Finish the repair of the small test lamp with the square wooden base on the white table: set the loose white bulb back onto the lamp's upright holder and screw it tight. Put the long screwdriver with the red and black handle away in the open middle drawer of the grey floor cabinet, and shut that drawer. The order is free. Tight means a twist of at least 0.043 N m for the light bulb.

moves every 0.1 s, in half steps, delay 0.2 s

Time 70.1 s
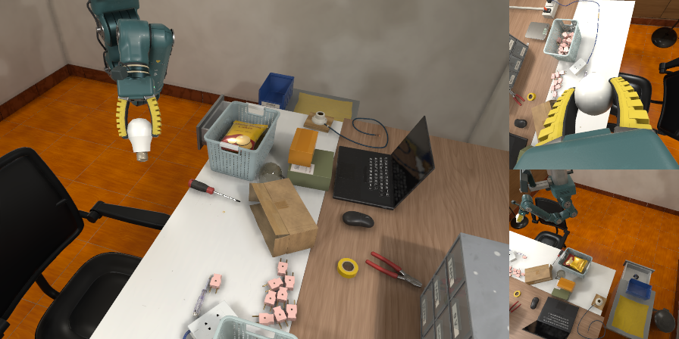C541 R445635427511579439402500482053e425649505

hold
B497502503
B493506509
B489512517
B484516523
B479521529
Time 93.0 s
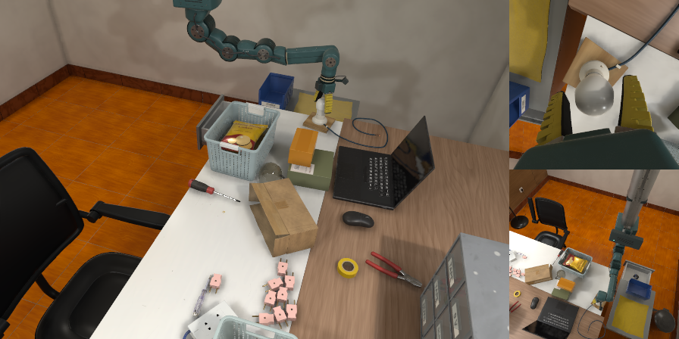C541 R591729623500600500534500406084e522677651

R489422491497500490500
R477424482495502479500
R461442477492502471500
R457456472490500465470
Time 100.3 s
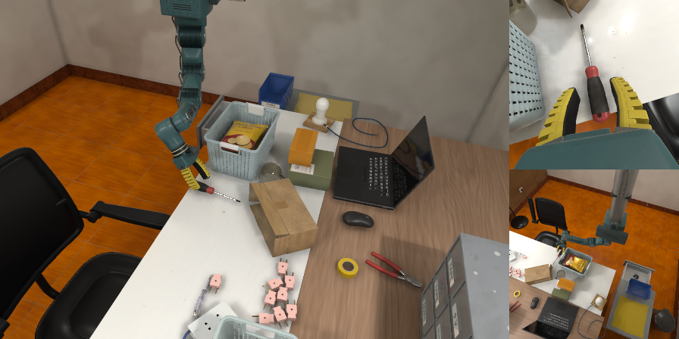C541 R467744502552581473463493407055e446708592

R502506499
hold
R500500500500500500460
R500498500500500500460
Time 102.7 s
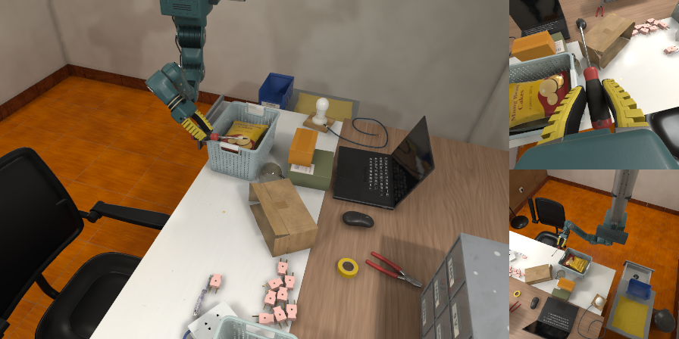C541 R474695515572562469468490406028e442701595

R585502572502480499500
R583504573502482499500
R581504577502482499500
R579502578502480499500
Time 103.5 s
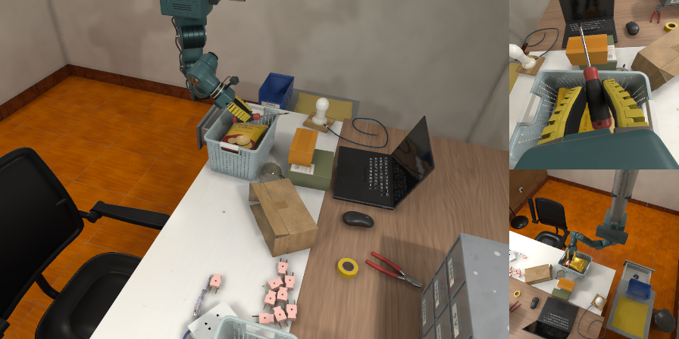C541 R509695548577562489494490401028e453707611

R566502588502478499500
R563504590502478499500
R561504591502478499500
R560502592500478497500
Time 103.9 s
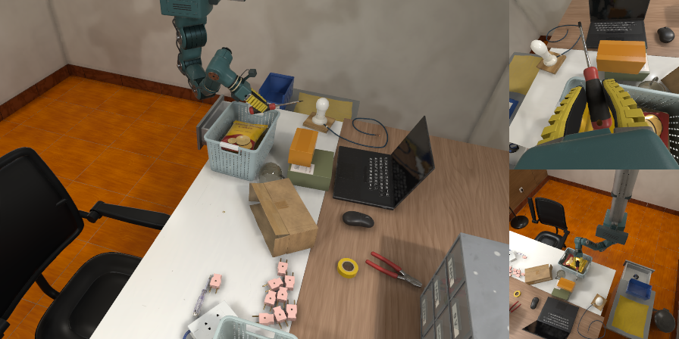C541 R524696567578563502510491401028e457709618

R554502594500478497500
R551502597500478500500
R549502598500478500500
R547504599502478499500
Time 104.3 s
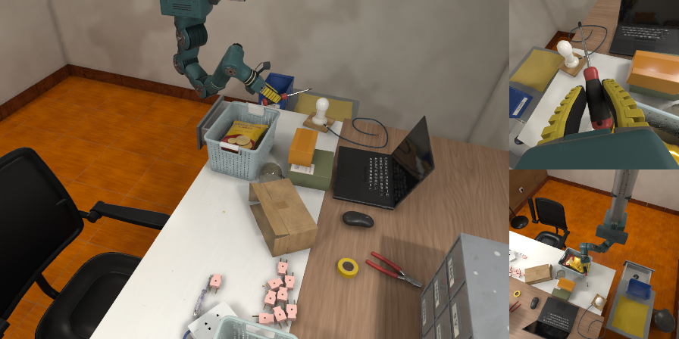C541 R536697587577563514526490404028e459711624

R543504600502478499500
R540504602502478499500
R533504602502478499500
R523506607502476499500
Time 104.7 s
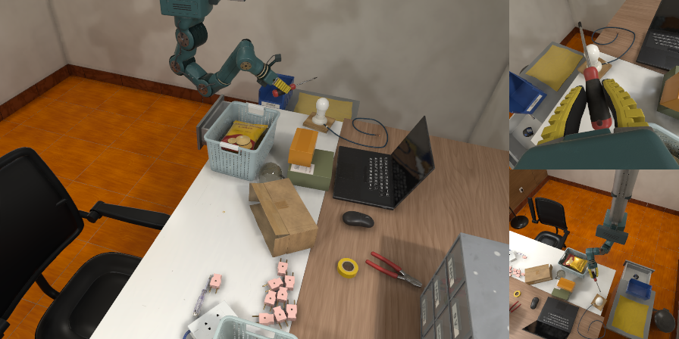C541 R546698609573563527541491409028e461711630

R512506608498476501500
R500508609498476504500
R489508607498476507500
R480510606498476507500
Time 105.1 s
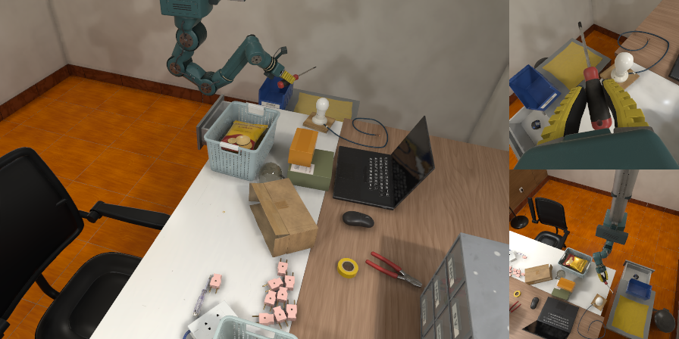C541 R551699632567564538556490418028e461712635

R475512605498474507500
R470512606499474506500
R467514604498476504500
R465518602496476505500
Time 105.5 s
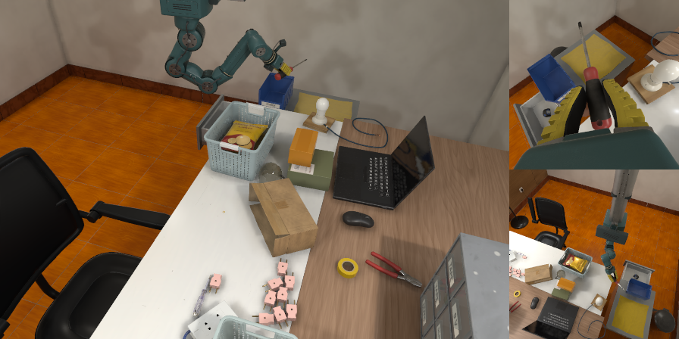C541 R546701656556568548570492430028e459713640

R461522600496476505500
R460524598496476505500
R456526596495476504500
R455528595495476504500
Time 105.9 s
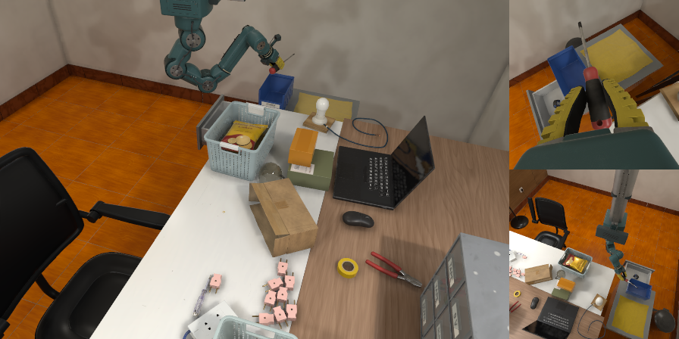C541 R538706678545571554582492443028e456714643

R452530594496476505500
R451532593496476505500
R449534589495476504500
R446536586496478501500
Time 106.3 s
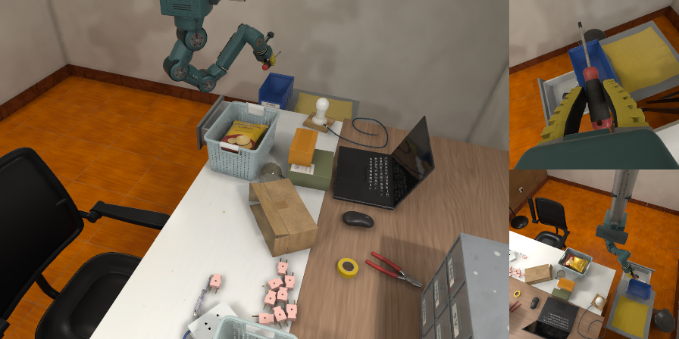C541 R528712699532575558591493459028e454715646

R442538584496478501500
R442540584496478501500
R443542581497480502500
R442542580497480502500
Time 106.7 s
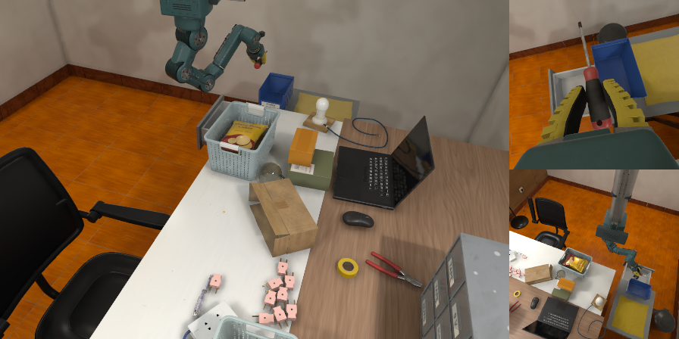C541 R516720718521578559597492475028e452716648

R444540576496480501500
R450534571496482501500
R465524550498488501500
R478514528501492502500
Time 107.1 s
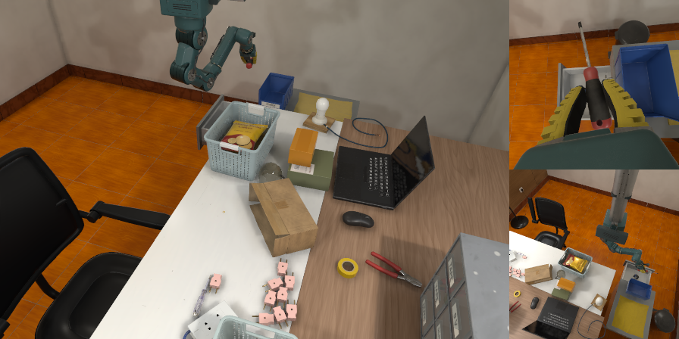C541 R504729735512581558599492490028e451717652

R491508509
R500502503
hold
hold
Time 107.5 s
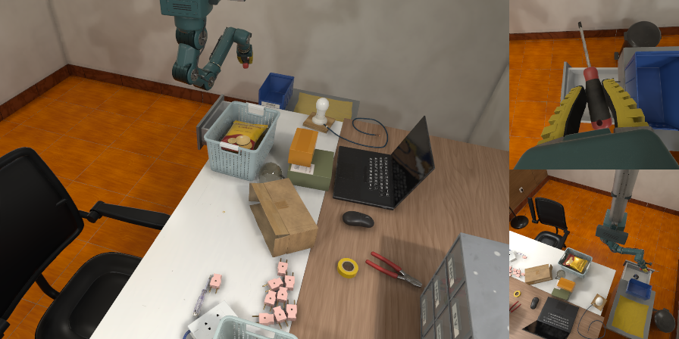C541 R500732741508581558600493495028e451718655

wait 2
R500502500
R500512500e502522506
R500526500e504536505
R500538500e502544503
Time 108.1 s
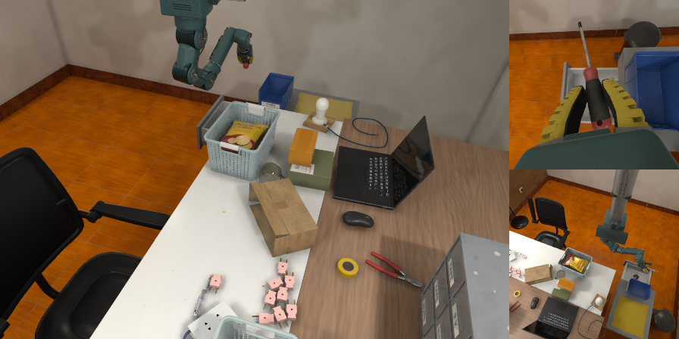C541 R500733741508581559600493495028e451718655

R500544500e501548502
R500556500e499552498
R500560500e498550497
R499552498e499548498
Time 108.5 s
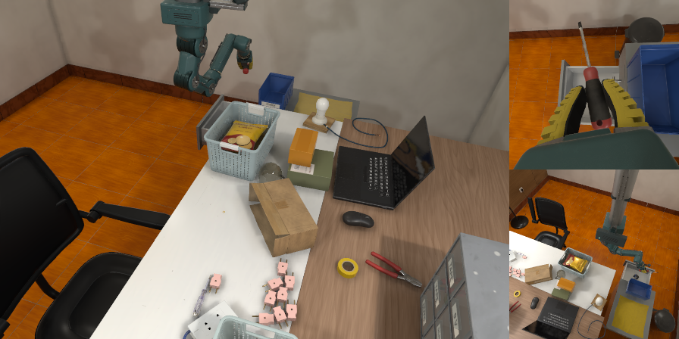C541 R500742741508581559600493495028e451727656

R499544498e500546500
R500544500e500544500
R500544500e501542502
R500540500e501542502
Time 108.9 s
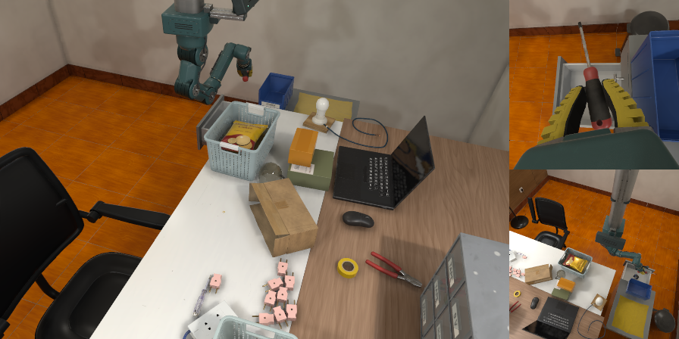C541 R500753741508581559600493495028e451738655

R500542500e501542502
R500542500e501542502
R500538500e501542502
R500528500e502538506
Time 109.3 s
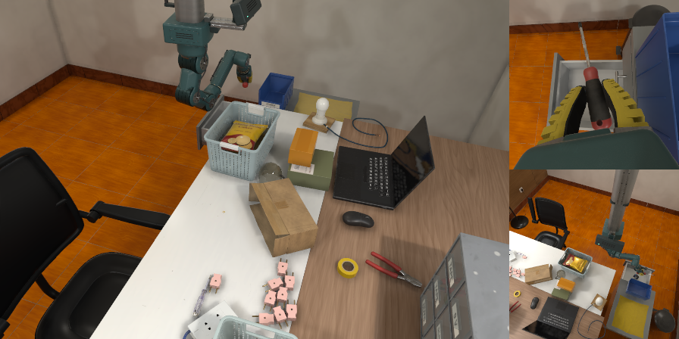C541 R500763741508581558600493495028e451747655

R500514500e502522503
hold
hold
hold
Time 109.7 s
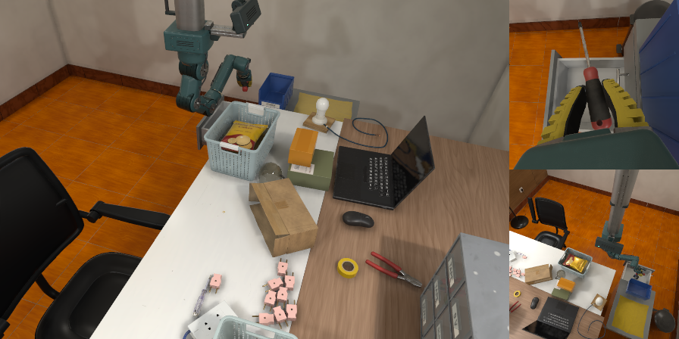C541 R500768741508581559600493495028e451755655

hold
R498532501
R498566501
R494594499
R494604499
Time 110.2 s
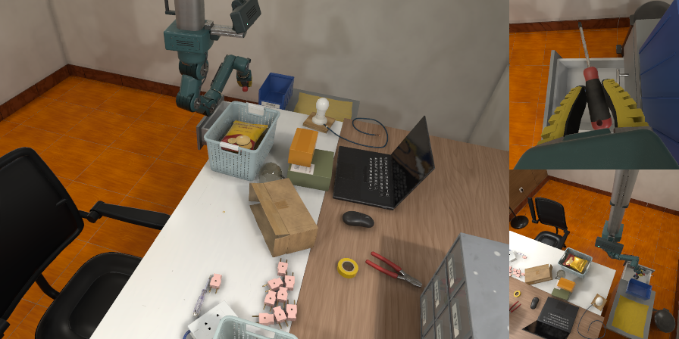C541 R500770741508581558600493495028e451755655

R494610502
R494612502
R494612499
R494612499
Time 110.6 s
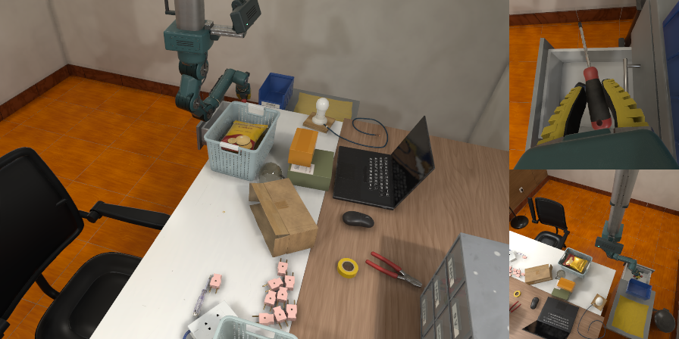C541 R499792741508581558600494495028e448760650

R496612501
R497610500
R497610500
R497610500
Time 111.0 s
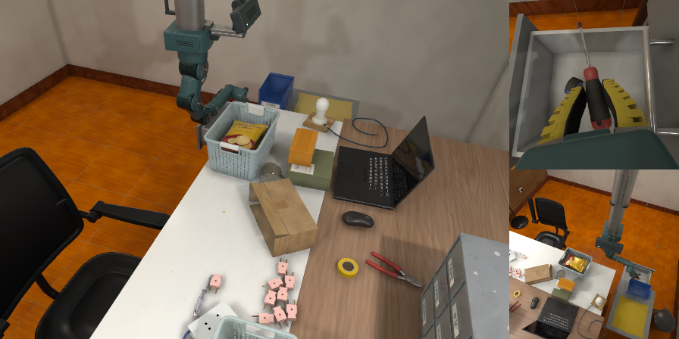C541 R497817741508581558600494495028e447764648

R500608500
R500600500
R502578499
R502556499
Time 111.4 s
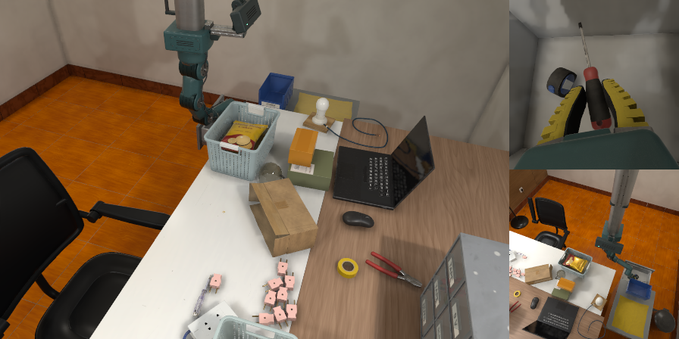C541 R497841741508581558600494495028e449766652

R500542500
R500534500
R500520500
hold
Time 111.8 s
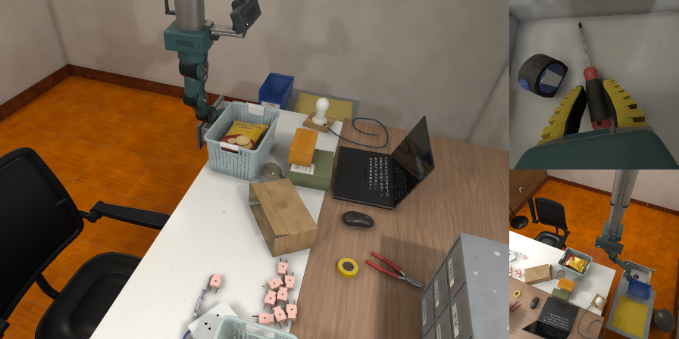C541 R497855741508581559600493495028e452767658

hold
R500500500500500500500
hold
hold
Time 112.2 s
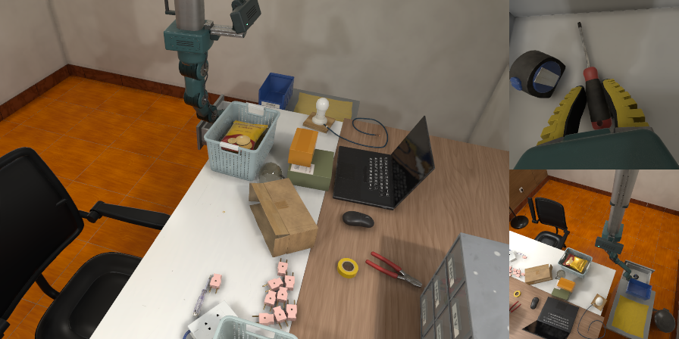C541 R497857741509580559600493495028e453767659

hold
hold
hold
hold
hold
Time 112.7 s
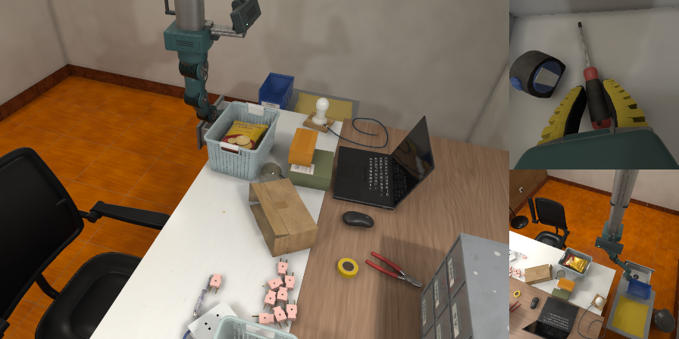C541 R497857741509580559600493495028e453767659

R500500500500500500525
hold
hold
hold
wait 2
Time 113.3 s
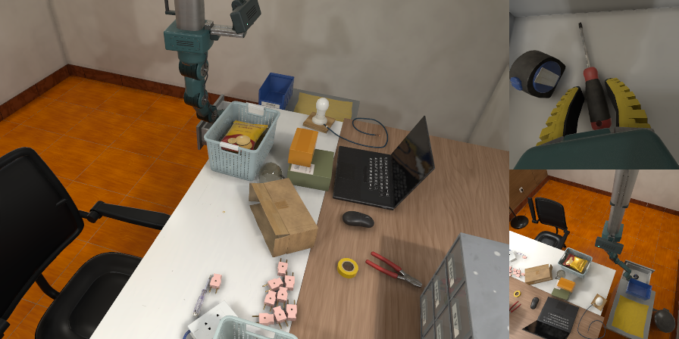C541 R497857741509580559600493495047e453767659

R493474488
R487446475499498498500
R477432465496494495500
R473428470497490490500
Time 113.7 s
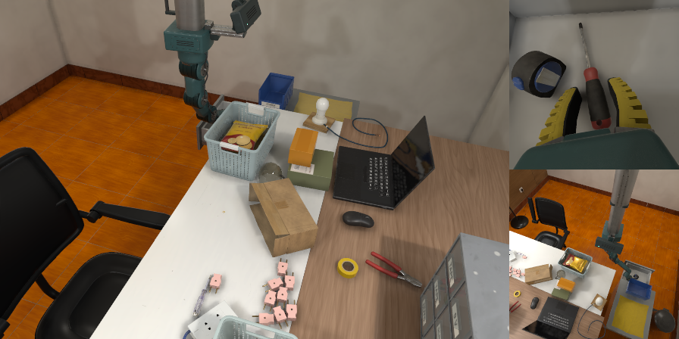C541 R497854741509580559600493495049e451767657

R471434481497484482500
R468444486497478475500
R466450490494476472500
R465452489493476470500
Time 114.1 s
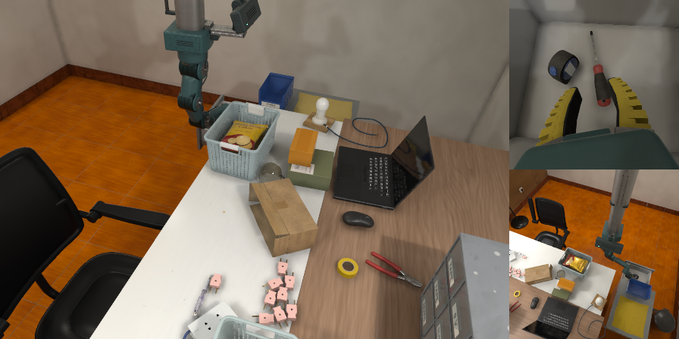C541 R491840734511581558599485502049e445767643

R466452490493476470500
R463452490493474473500
R461456491491474474500
R460460492490476473500
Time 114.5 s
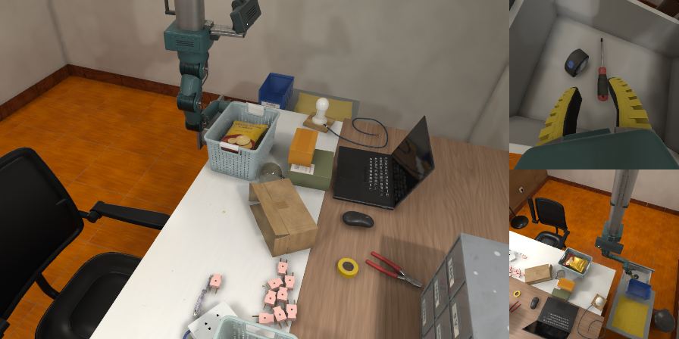C541 R484829731519581556591465520049e442765633

R457464492490476473500
R454468491490476473460
R447474492490476473460
R439478495488476474460
